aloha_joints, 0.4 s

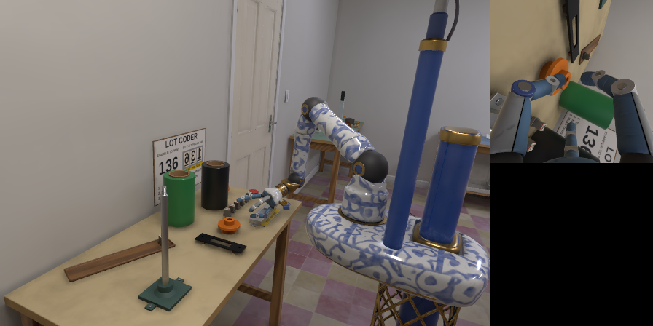R joints 28 57 -1 117 84 67 -155, 482 22 93, 39 82 -42, 46 22 86, 72, tips 0 -17 147, 20 12 146, -79 46 142. Torso joints 585. Base. Camera -126 1082 651, 50 -82 -28, -84 -54 6
[0.493, 0.999, -0.023, 2.042, 1.469, 1.161, -2.705, 0.51, 0.000, -0.017, 0.147, 0.020, 0.012, 0.146, -0.079, 0.046, 0.142, 0.585, 0.000, 0.000, 0.000]

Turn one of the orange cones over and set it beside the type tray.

[0.468, 1.112, 0.019, 1.987, 1.545, 1.117, -2.765, 0.50, 0.000, -0.017, 0.147, 0.020, 0.011, 0.146, -0.079, 0.046, 0.142, 0.585, 0.000, 0.000, 0.000]
